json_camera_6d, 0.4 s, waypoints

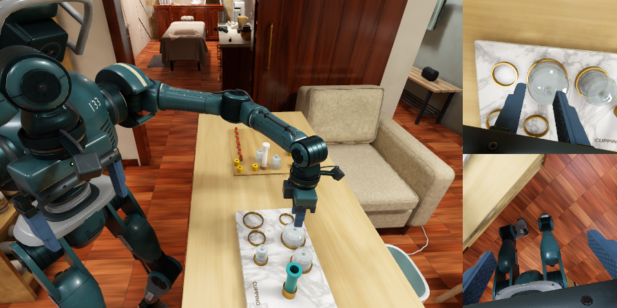R -217 90 408, 0 82 57, -48 50 -72, 110. L 174 165 707, 2 82 58, -5 58 -81, 34. Base. Camera 637, 0 -82 -57
{"right": {"position": [-0.217, 0.090, 0.408], "rotation": [0.878, 0.274, -0.393, -0.479, 0.499, -0.722], "gripper": 0.110}, "left": {"position": [0.174, 0.165, 0.707], "rotation": [0.998, 0.016, -0.053, -0.053, 0.579, -0.814], "gripper": 0.034}, "base": [0.000, 0.000, 0.000]}

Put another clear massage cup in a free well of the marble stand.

{"right": {"position": [-0.217, 0.090, 0.408], "rotation": [0.878, 0.274, -0.393, -0.479, 0.498, -0.723], "gripper": 0.110}, "left": {"position": [0.204, 0.067, 0.823], "rotation": [0.993, -0.077, 0.090, 0.118, 0.572, -0.812], "gripper": 0.034}, "base": [0.000, 0.000, 0.000]}
